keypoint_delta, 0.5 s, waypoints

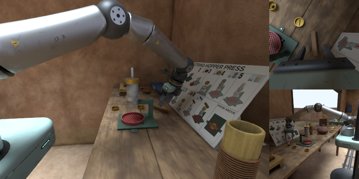R 160 234 630, -28 91 31, 75 0 66, 61. Base. Camera 1052, 0 25 97, 100 1 0

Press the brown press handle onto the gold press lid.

R487511515510499508488500490
